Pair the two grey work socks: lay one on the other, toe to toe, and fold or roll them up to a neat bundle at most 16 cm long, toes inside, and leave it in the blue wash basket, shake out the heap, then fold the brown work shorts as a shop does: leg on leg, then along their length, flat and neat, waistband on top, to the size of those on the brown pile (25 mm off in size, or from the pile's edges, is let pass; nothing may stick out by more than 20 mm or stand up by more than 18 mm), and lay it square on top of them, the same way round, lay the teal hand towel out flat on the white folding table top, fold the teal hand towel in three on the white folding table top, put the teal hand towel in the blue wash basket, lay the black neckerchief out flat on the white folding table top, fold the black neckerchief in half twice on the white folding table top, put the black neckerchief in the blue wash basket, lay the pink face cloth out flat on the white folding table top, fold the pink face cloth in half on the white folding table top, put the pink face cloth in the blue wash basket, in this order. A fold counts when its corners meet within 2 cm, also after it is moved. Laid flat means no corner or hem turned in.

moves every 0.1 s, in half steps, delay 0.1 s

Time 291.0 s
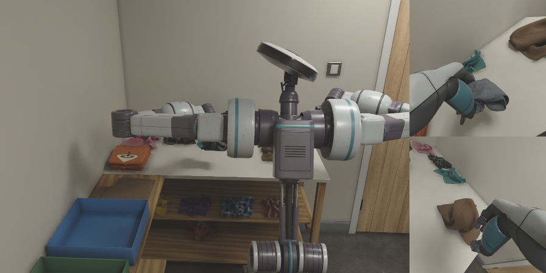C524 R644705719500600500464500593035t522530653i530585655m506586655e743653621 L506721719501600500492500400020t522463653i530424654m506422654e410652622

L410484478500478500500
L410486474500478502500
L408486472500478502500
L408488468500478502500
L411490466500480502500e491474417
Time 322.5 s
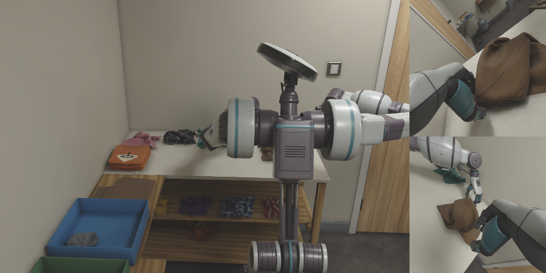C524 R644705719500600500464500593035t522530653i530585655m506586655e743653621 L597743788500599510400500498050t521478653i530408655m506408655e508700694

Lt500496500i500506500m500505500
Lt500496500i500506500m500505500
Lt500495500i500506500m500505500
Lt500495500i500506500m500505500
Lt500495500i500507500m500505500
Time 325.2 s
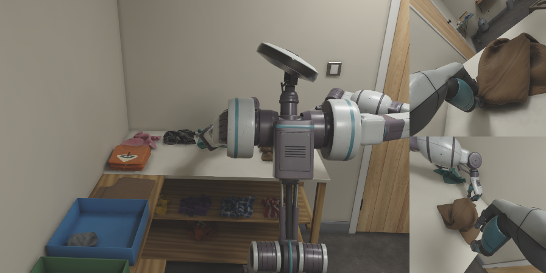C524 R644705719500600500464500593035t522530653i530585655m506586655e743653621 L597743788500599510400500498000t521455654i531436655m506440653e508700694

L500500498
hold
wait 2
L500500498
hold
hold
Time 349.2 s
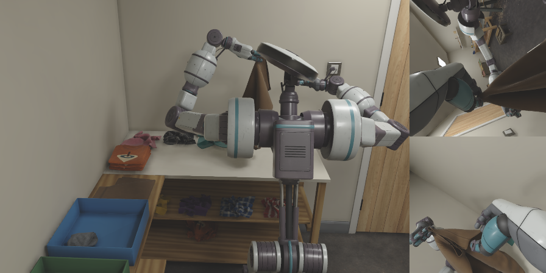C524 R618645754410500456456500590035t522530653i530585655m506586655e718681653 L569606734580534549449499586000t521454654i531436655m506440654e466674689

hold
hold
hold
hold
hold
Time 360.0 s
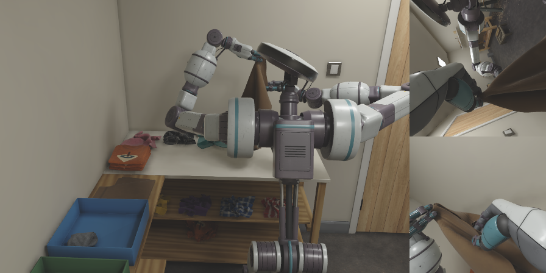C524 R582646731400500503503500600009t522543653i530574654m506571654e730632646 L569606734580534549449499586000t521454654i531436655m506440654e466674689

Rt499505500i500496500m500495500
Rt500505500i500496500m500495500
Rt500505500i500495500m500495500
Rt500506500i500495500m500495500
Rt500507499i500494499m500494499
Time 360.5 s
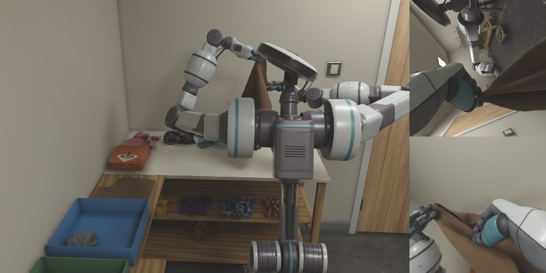C524 R582646731400500503503500600000t521548654i530569655m506565656e730632646 L569606734580534549449499586000t521454654i531436655m506440654e466674689

Rt500503499i500493499
Rt500507498i500494499m500497498
Rt502521493i499488495m500493496
Rt503533487i499481491m501490494
Rt504539483i499477489m501488493
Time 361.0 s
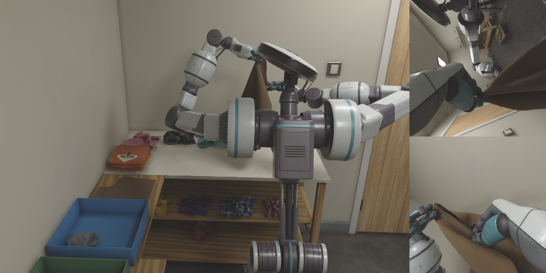C524 R582646731400500503503500600000t521549654i530568655m506563655e730632646 L569606734580534549449499586000t521454654i531436655m506440654e466674689

hold
hold
hold
R502500500
hold
R502500500
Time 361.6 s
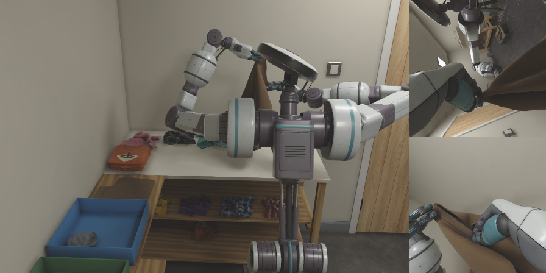C524 R582646731400500503503500600000t521549654i529568655m505563655e730632646 L569606734580534549449499586000t521454654i531436655m506440654e466674689

R502500500
hold
R502500500
R502500500
hold
R502500500
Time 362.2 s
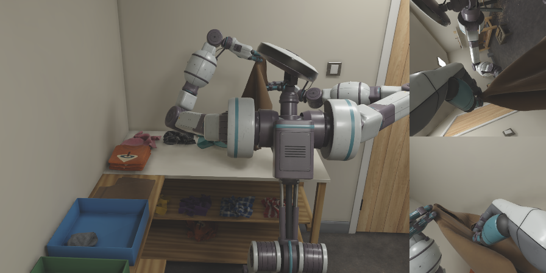C524 R583646732400500503503500600000t521549654i529568655m505563655e730632646 L569606734580534549449499586000t521454654i531436655m506440654e466674689

hold
hold
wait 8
R504498500500498498500 L500500498
R508496505500494498500 L498502498
R511494507500488496500 L498506500500498500500
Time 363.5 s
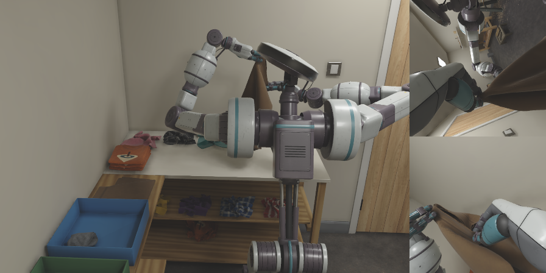C524 R583646732400500502502500600000t521549654i529568655m505563655e731633645 L569606734580534549449499586000t521454654i531436655m506440654e466674689

R517494510501486494500 L498510500
R521492512501484494500 L500510500
R523492514501482494500 L498510500500498498500
R527492516501482494500 L498512500
R527490516501482492500 L498514500
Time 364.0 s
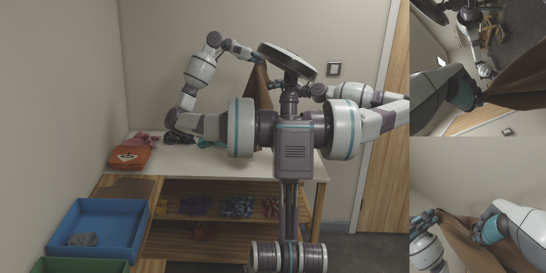C524 R588644734401506488488500599000t521549654i529568655m505563655e732650643 L569608734580534550447500585000t521454654i531436655m506440654e465677687

R525488514501480492500 L498512500500498500500
R523490514501480494500 L498512500
R521492514501480494500 L498512498498498500500
R519490512503482494500 L498512498
R515492509502486496500 L498508500
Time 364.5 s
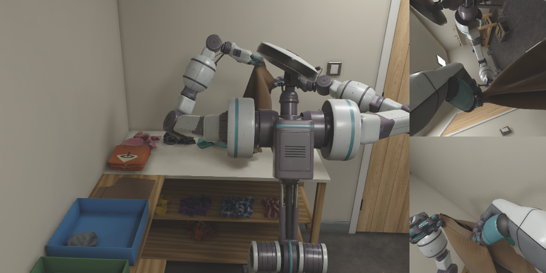C524 R594642737405513471471501596000t521549654i529568655m505563655e729660646 L568612734579534551446501584000t521454654i531436655m506440654e464680686

R511494507500492498500 L498504500
R506498503500496500500
R502498500500498500500 L500500498
hold
hold
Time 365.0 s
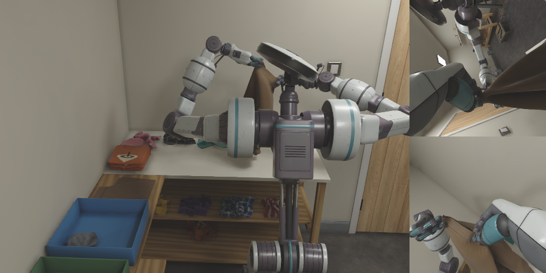C524 R596641738407514466466500594000t521549654i529568655m505563655e728661648 L568613734579534551446501584000t521454654i531436655m506440654e464680685

hold
R504496500502500496500 L500502498500498500500
R510488501505500492500 L500504498
R516480499509500487500e508462497 L498508498500498500500
R520474500512500481500 L498512500500496500500
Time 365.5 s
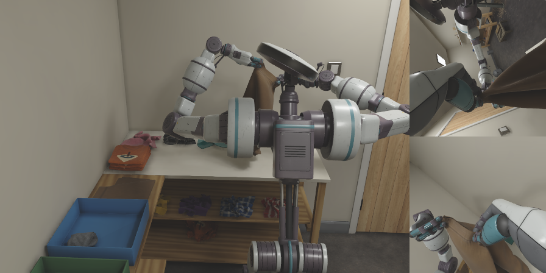C524 R597640738408518466465499594000t521549654i529568655m505563655e729657647 L568614734579534552445501583000t521454654i531436655m506440654e463681685

R524468500516500477500 L500516500
R524462500518498474500 L500516498502496502500
R524464500519498472500 L498518498502496502500e485506487
R522462500519498472500 L498516498500496500500e485506487
R516464497518500474500 L498516498500496500500
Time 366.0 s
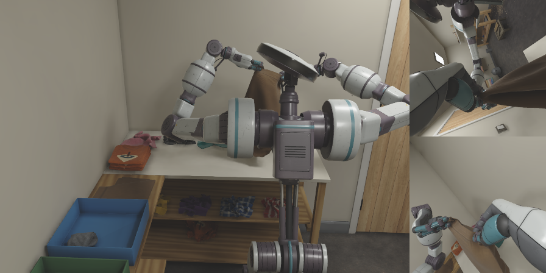C524 R604633738415542470464493593000t521549654i529568655m505563655e730644647 L568618734577534555442500581000t521454654i531436655m506440654e460684682

R514464499518500474500 L500516498500496500500
R512464499516498473500 L500514498500494502500
R510464499516498473500 L500514500
R504466498518502474500 L498512500500496500500
R502466498518506474500 L498512500500496500500
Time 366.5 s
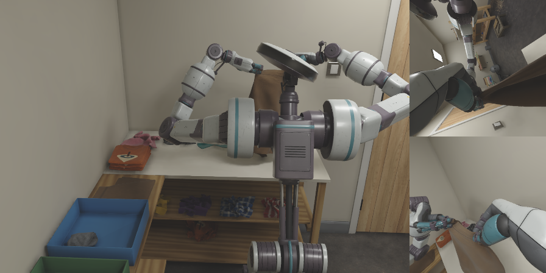C524 R607625738427565477461488591000t521549654i529568655m505563655e729633648 L568622734574534557439500579000t521454654i531436655m506440654e459686680

R500464496518510476500e499446492 L496512498
R499464494518514480500 L498512498502496502500
R499466492518518480500 L500510498
R499468494518518480500 L500510498500496500500
R497468494518518480500 L500512498
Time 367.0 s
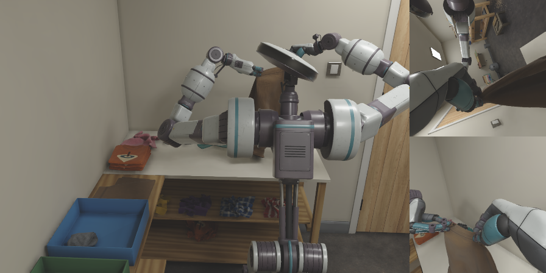C524 R607618738441581496468481593000t521549654i529568655m505563654e728621646 L569625734573534560436499577000t521454654i531436655m506440654e458688678

R494468495518518480500 L500514500500496502500
R492468495518518478500 L502512500500496502500
R493468493518516478500 L502510498500496502500
R491468493518516480500e482448498 L502510496
R489468493518518480500e480448500 L502510498500496502500
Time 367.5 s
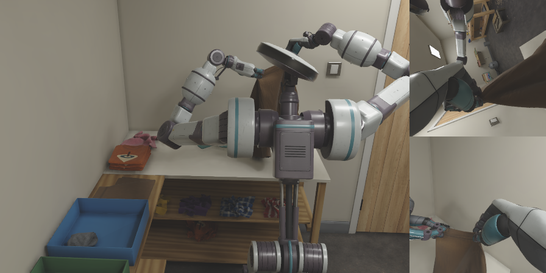C524 R605611738459589517477472593000t521549654i529568655m505563654e725609646 L570628734571534562434500575000t521454654i531436655m506440653e457690677

R485468493518518480500e475450506 L504510498
R483470492518518480500 L504508498500496500500
R482470494516516481500 L504508498
R482474494514514483500 L504508498
R486480495511510487500 L502508500498498502500
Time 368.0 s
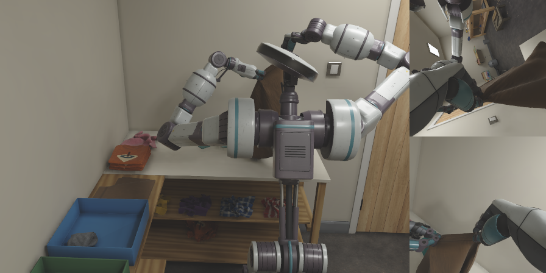C524 R602605737478591535485462591000t521549654i529568655m505563654e718598648 L571629733569533564432500574000t521454654i531436655m506440653e457691676

R492484497509508491500
R496488498 L500506500500498502500
hold
hold
hold
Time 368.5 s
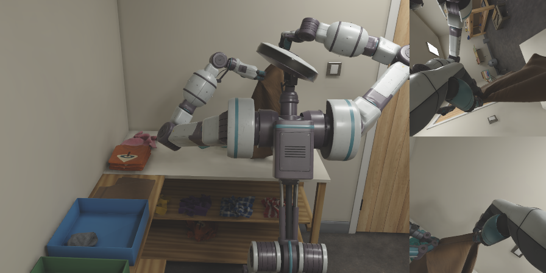C524 R600603737486590540487458590000t521549654i529568655m505562654e715595649 L572630733569533565431500573000t521454654i531436655m506440653e457691676

hold
hold
hold
hold
hold
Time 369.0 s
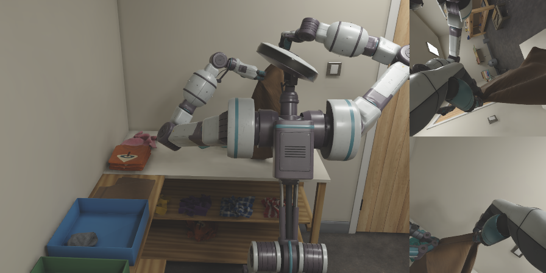C524 R600603737486590540487458590000t521549654i529568655m505562654e715595649 L572630733569533565431500573000t521454654i531436655m506440653e457691676

hold
hold
hold
hold
hold
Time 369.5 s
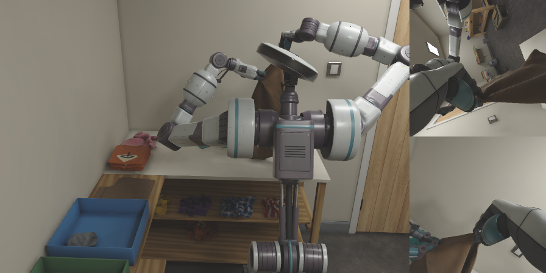C524 R600603737486590540487458590000t521549654i529568655m505562654e715595649 L572630733569533565431500573000t521454654i531436655m506440653e457691676

hold
hold
hold
hold
hold
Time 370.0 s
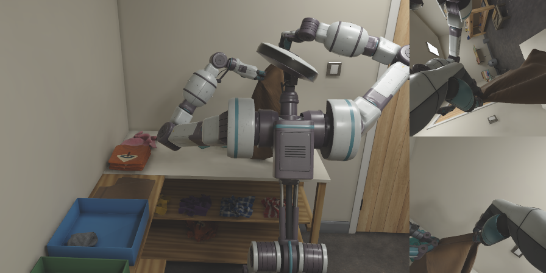C524 R600603737486590540487458590000t521549654i529568655m505562654e715595649 L572630733569533565431500573000t521454654i531436655m506440653e457691676

hold
hold
hold
hold
hold
